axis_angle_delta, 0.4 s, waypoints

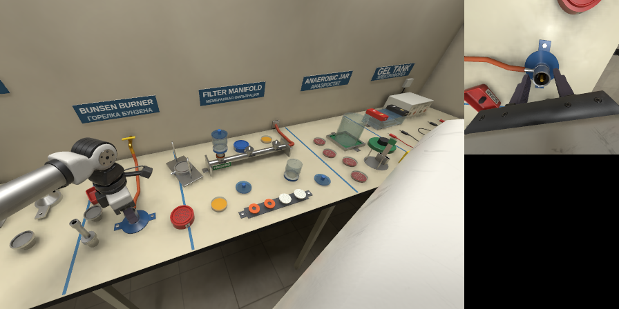R 678 -17 49, 0 0 -100, -100 -2 0, 46. Base. Camera 237 -53 534, 61 -48 -63, -62 -78 0

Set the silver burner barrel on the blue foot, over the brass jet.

position: 0.0 0.7 4.3; rotation: -0.15 -0.14 0.98 0.3
base: 0.0 0.0 0.0
